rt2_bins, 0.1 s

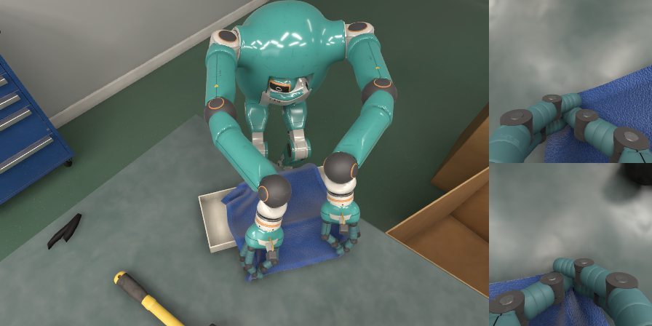R 815 -197 20, 46 -20 -87, 1 -97 22, 0, tips 0 -2 143, 12 -7 142, -12 10 145. L 772 24 24, 46 9 -89, -22 -95 -21, 0, tips 0 1 144, 12 2 145, -12 -11 146. Camera 1039 -243 773, -60 5 -80, 9 100 -1

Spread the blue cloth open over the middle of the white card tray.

0 126 127 131 128 128 128 254 128 128 128 128 128 128 128 128 128 126 128 131 128 128 128 255 128 128 128 128 128 128 128 128 128
